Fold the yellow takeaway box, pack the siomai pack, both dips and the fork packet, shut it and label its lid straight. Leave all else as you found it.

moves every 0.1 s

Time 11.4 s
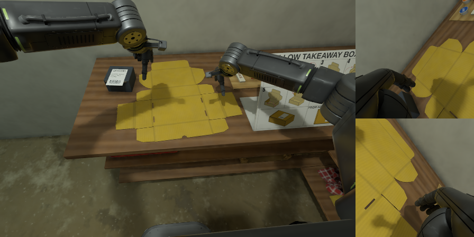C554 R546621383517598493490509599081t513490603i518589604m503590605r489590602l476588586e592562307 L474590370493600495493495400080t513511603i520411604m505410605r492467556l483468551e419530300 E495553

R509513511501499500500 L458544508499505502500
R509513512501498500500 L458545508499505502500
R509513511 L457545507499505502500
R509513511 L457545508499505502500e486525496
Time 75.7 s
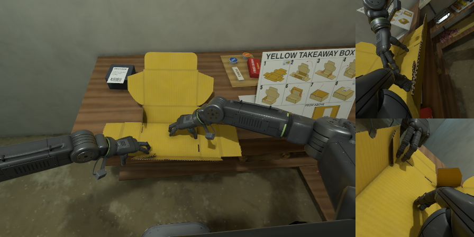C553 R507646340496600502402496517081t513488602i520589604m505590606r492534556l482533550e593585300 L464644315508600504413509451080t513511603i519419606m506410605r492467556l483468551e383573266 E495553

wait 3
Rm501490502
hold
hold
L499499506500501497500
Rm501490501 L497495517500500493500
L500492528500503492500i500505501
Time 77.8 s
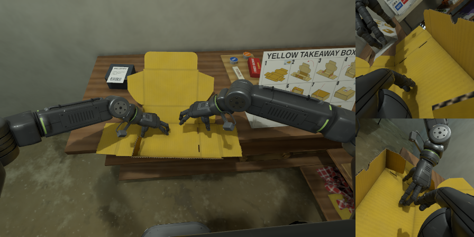C554 R517624336495600503404494527081t513490603i520589604m505589605r492534556l482533550e609574291 L479645340504600500401504484080t513511603i520411604m506410605r492467556l483468551e405575290 E495553

R566501491502520505500 L503514498
R565502492502521505500 L500514498
R564503495502521506500 Lt500496501m500499501
R556508506502524506500 Lt501495502m500498502
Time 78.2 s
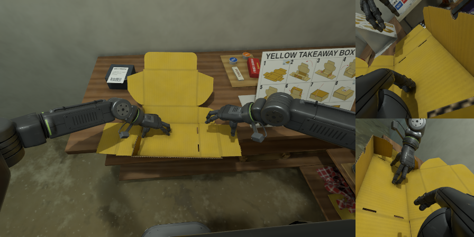C553 R542624335489599509416486553081t513490603i520589604m505589605r492534556l482533550e623567274 L480647341504600502401504484080t512515602i520411604m505412604r492467556l483468551e406577292 E495553

R544513522501528505500 Lt501493502
R529518538500531505500 Lt501492503
R519521548499533505500 Lt501492503m500497502
R511518542500526504500e489520514 Lt501491503
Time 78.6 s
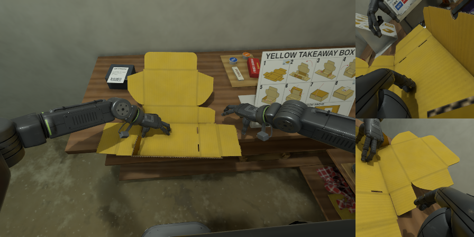C553 R555628343486598513437481575081t513490603i520589604m505589605r492534556l482533550e624568271 L480647341504600502401505484080t512515602i520411604m505412604r492467556l483468551e406577292 E495553

R505511526500516502500 Lt501491503m500497502
Lt501490503m499496502
Lt500490503
Lt500489503
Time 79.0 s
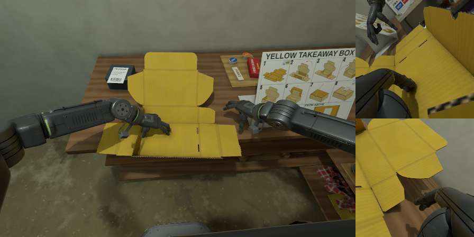C553 R557632352486598515453480586081t513490603i520589604m505589605r492534556l482533550e622571273 L480647341505600502401505484080t513513602i520411604m506411605r492467556l483468551e406577292 E495553

L500514498
Lt501488503m499496501
Lt501488504
R499501503 Lt501487504
R499501504
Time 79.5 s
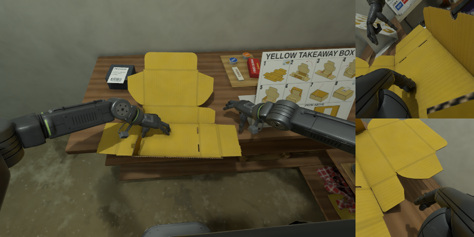C553 R557632352486598516453480586081t513490603i520589604m505589605r492534556l482533550e622572273 L480647341505600502401505484080t512513602i520411604m506411606r492467556l483468551e406577292 E495553

Lt501487504
R500501502 Lt501487504
hold
Lt501487504m499496500
R500502502
R498512512497501499500
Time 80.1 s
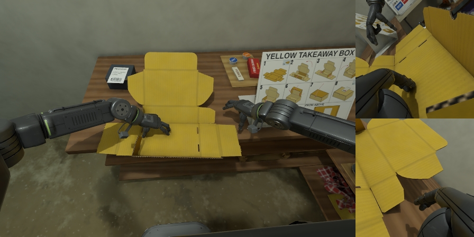C553 R556632352486598516453480586081t513490603i520589604m505589605r492534556l482533550e622572274 L480647341505600502401505484080t512511603i520411604m505410605r492467556l483468551e406577292 E495553

R494527527492501497500 Lt502486504
R488534535490498497500
R482533535491493498500
R478521523495485500500
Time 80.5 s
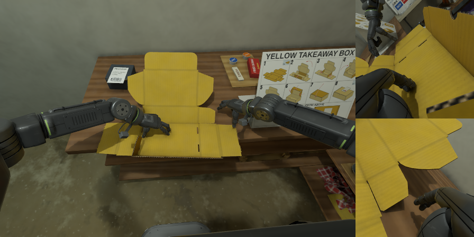C553 R553642361488599506450489586081t513490603i520589604m505589605r492534556l482533550e614578284 L480647341504600502401504484080t513511603i520411604m506410605r492467556l483468551e406577292 E495553

R475508510500479502500
R481497493505477505500
R490490478509479506500 Lt501485504m498496501
R497487468510483505500
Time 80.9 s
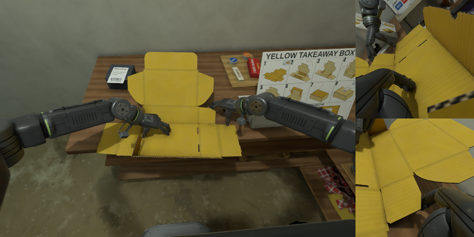C553 R546643362484599504433486573081t513490603i520590604m505589605r492534556l482533550e611578287 L480647341504600502401504484080t513511603i520411604m506410605r492467556l483468551e406576292 E495553

R495487464509485503500i500499500 Lt501485503m498497501
R488487466506489499500
R478487470502492495500
R470490475498499493500 Lt502484503
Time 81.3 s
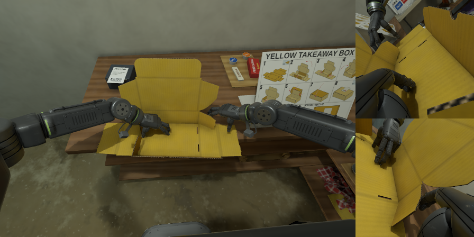C553 R542638349482598511421479558081t513490603i519588604m505589605r492534556l482533550e616575281 L479647341504600502401504484080t512512603i520411604m505410605r492467556l483468551e406577292 E495553

R464494481496506492500i501501500
R461498486495514493500i502502500 Lt502483504
R460501491495519494500
R462505498495521495500i503503499
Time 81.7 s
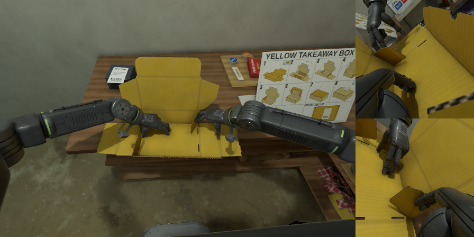C553 R530637343492599507428489568081t513490603i520588605m505589605r492534556l482533550e612581285 L479647341504600502401504484080t512511603i520411604m505410605r492467556l483468551e406576292 E495553

R466510505495521495500i502502499
R469514509494521496500
R471516511494521496500
R478513509496516497500i499502499
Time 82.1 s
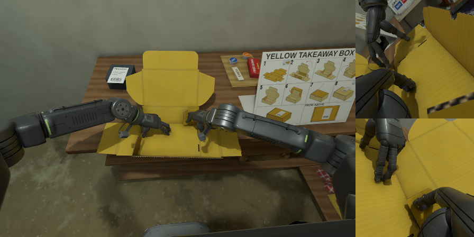C553 R519640344499600502447498585081t513490603i521587605m505588605r492534556l482533550e599591291 L480647341504600502401504484080t512511603i520411604m505410605r492467556l483468551e406576292 E495553

R488508506498509498500m500502500e482508510 Lt503483504
hold
hold
Rm501503499
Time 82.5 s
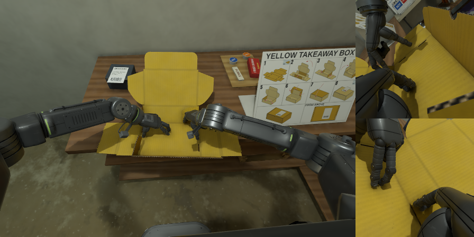C553 R515642345500600500454500589081t513490603i520586605m505589606r492534556l482533550e595593293 L480646341504600502401504484080t513511603i520411604m505410605r492467556l483468551e406576292 E495553

hold
R501501501
R505493489502495501500
R511483473504489503500
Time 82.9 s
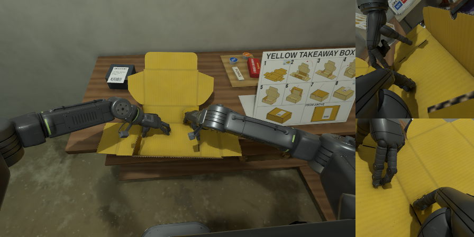C553 R516640343500600502451498587081t513490603i520586605m506590605r492534556l482533550e596592293 L480646341504600502401504484080t513511603i520411604m506410605r492467556l483468551e406576292 E495553

R518471466505483503500m500502500 Lt502483504
R524462470503480503500m500501500 Lm498498501
R532463477502483502500m500499500
R540472480502489502500
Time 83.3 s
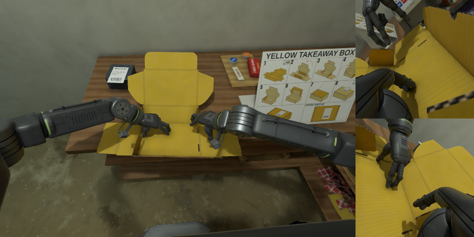C553 R525628333496600507435492575081t513490603i520586605m506591605r492534556l482533550e610583285 L480646341504600502401504484080t512511603i520411604m505410605r492467556l483468551e406576292 E495553

R548485480502496503500
R553497479503501503500
R555504479503505504500
R556507478503506504500 Lm498499501
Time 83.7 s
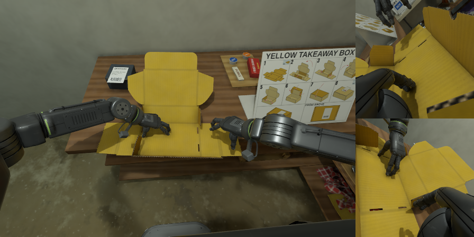C553 R543626325492599511436486576081t513490603i520586605m506590605r492534556l482533550e624570270 L479646341504600502401504484080t512511603i520411604m505410605r492467556l483468551e406576292 E495553

R548512474504506504500 Lt503484504
R537518467505505504500
R522525459505504504500
R512530453505502504500
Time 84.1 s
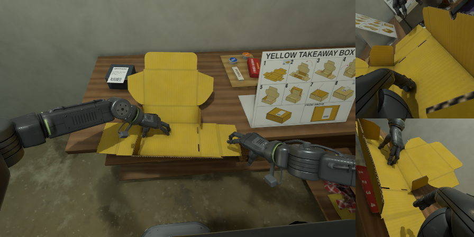C553 R555633313488598518442478579081t513490603i520586605m506590605r492534556l482533550e630557256 L479646341504600502401504484080t512511603i520411604m505410605r492467556l483468551e406576292 E495553

R505532450505502504500 Lm499499501
R502533450506502505500
R487529462507504506500 Lt503485504
R468526478508506506500
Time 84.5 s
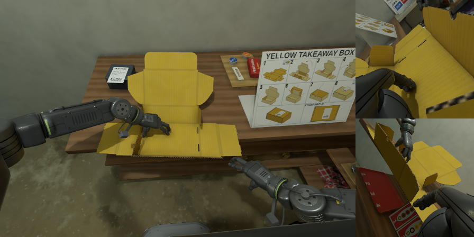C553 R555642298484595525446470578081t513490603i520586605m506590605r492534556l482533550e630559253 L479646341504600502401504484080t512511603i520411604m505410605r492467556l483468551e406576292 E495553

R453522493509509506500e483566510
R447520500508510505500
R459514513506506504500
R480507527503500502500
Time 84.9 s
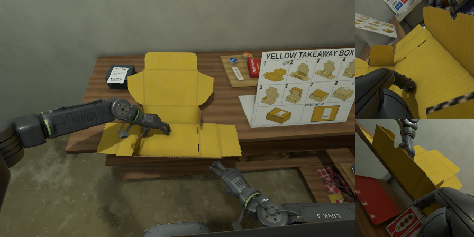C553 R539649297481591536456459580081t513490603i520586605m506590605r492534556l482533550e623582257 L480647341504600502401504484080t512511603i520411604m505410605r492467556l483468551e406577292 E495553

R498501539501494500500 Lt504486503
R506499543499490499500 Lm500499501
R505495542495485496500
R502489539491480493500m499501500
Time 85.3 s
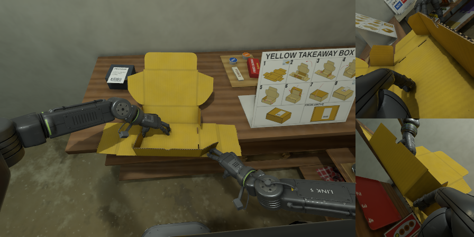C553 R539649312479592532445462574081t513490603i520586605m506588605r492534556l482533550e623581262 L480647342504600502401504484080t513512603i520411604m505410605r492467556l483468551e406576292 E495553

R493483535488478490500
R485480531487478489500
R475481523488480489500m499502500e484473556 Lt503484504
R469485515489482489500i500507498 Le504504501
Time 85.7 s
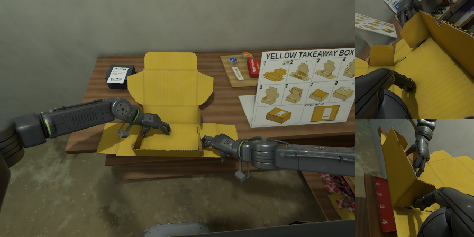C553 R533643321485598513423480561081t513490603i519584606m505590605r492534556l482533550e620572276 L479646341504600502401504484080t513512603i520411604m506411605r492467556l483468551e406576292 E495553

R469492504492486490500i500508497
R472499493494490493500i501508497m501499500
R478504484497494496500i501506498
R483506479498495498500i501506498 Lt503483504
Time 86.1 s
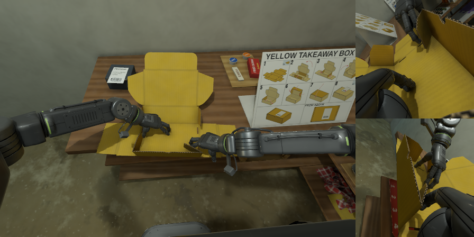C553 R525643319492599506416490553081t513490603i519589604m505590605r492534556l482533550e614569289 L480647341504600502401504484080t513512603i520411604m506410605r492467556l483468551e406576292 E495553

R490505483i501505498 Lm498498501
R495503491499498499500i501502499 Lt502483504
hold
R500501500i501499500
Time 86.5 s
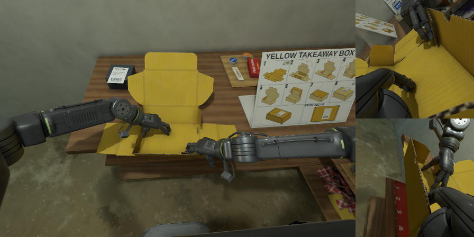C553 R522644315493600505414492551081t513490603i519592603m506589605r492534556l482533550e612571290 L480647341504600502401504484080t513511603i520411604m505410605r492467556l483468551e406576292 E495553

hold
Ri502499500
hold
hold
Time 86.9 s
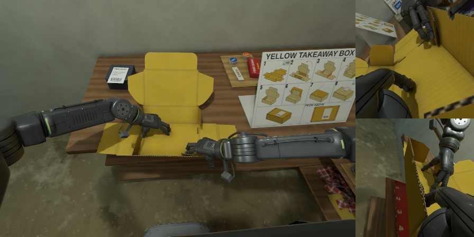C553 R522644314493600505414492551081t513490603i520590604m506589605r492534556l482533550e612571289 L480647341504600502401504484080t513511603i520411604m505410605r492467556l483468551e406576292 E495553

Ri501500500
hold
Lm499499502
Re503511491
Re505519484
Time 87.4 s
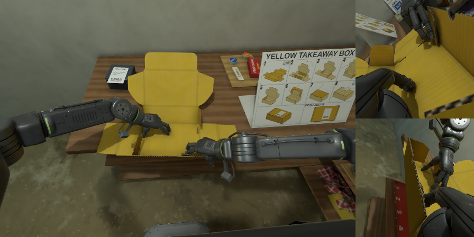C553 R522644315493600505414492551081t513490603i520589604m506589605r492534556l482533550e613572289 L480647341504600502401504484080t513511603i520411604m505410605r492467556l483468551e406576292 E495553

Ri501500500e505525479
Re504525479
Re502526478
Re501526478 Lm498499501
